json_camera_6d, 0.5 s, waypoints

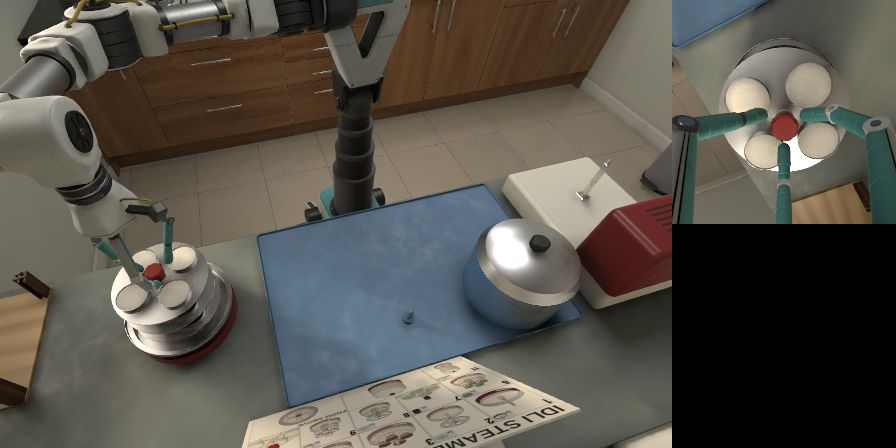R -320 80 630, 1 62 79, -61 63 -48, 41, tips 0 -27 200, 23 13 199, -23 14 199. Base. Camera 734, -1 -62 -79
{"arm": {"position": [-0.320, 0.080, 0.630], "rotation": [0.791, 0.476, -0.385, -0.612, 0.626, -0.483], "gripper": 0.041, "thumb": [0.000, -0.027, 0.200], "index": [0.023, 0.013, 0.199], "middle": [-0.023, 0.014, 0.199]}, "base": [0.000, 0.000, 0.000]}

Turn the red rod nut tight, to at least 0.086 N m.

{"arm": {"position": [-0.321, 0.081, 0.631], "rotation": [0.994, 0.076, -0.076, -0.106, 0.784, -0.612], "gripper": 0.035, "thumb": [0.000, -0.026, 0.200], "index": [0.022, 0.012, 0.200], "middle": [-0.022, 0.013, 0.200]}, "base": [0.000, 0.000, 0.000]}
